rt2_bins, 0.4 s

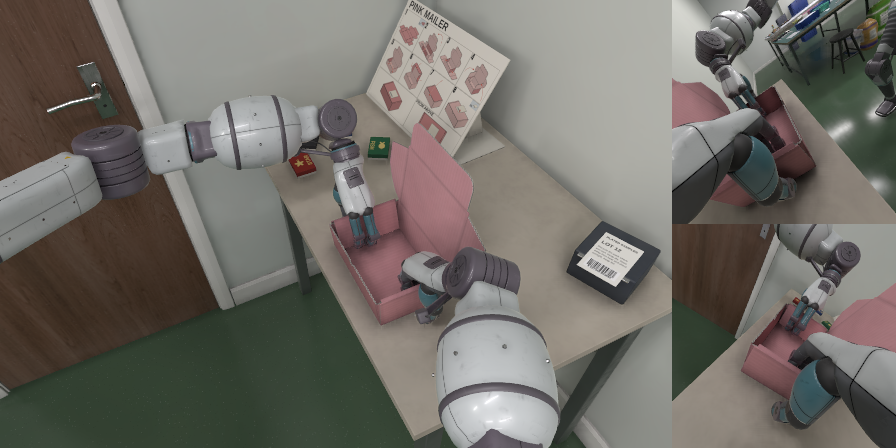R 823 -48 30, 1 4 -100, 27 96 4, 35, tips 22 31 153, 30 86 155, 6 86 154. L 853 184 29, -1 -4 -100, 26 97 -4, 36, tips 21 -30 153, 30 -86 155, 6 -87 154. Base. Camera 390 -424 864, 39 57 -72, 78 -62 -7

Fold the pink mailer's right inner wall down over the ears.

0 128 128 128 135 126 128 255 130 149 122 128 114 124 128 122 126 155 121 132 128 128 128 234 129 112 124 128 138 125 128 133 126 128 128 128
